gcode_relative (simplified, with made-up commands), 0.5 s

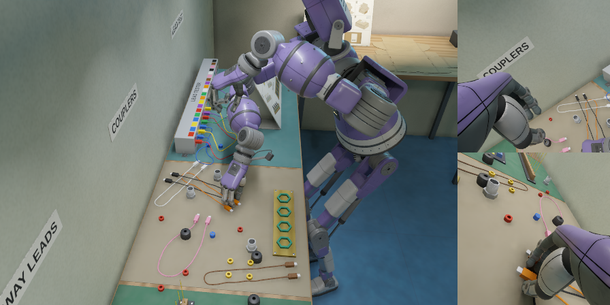R 476 179 16, 1 0 -100, 79 61 1, 22, tips 15 28 125, 24 66 126, 6 65 125, -10 40 65. L 508 202 403, 1 0 -100, -93 35 -1, 23, tips 15 -28 124, 24 -65 126, 6 -66 125, -10 -40 66. Base. Camera 727 1127 966, -19 -77 -60, -97 24 -1

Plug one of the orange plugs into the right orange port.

T1 G91 G1 X0.0 Y0.0 Z0.0 A0.0 B0.0 C0.0 S0.0
T1 M100 (thumb) -0.1 9.1 -0.2
T1 M100 (index) -0.1 -9.4 0.0
T1 M100 (middle) 0.0 -9.6 -0.3
T2 G91 G1 X0.0 Y0.0 Z0.0 A0.0 B0.0 C0.0 S22.6
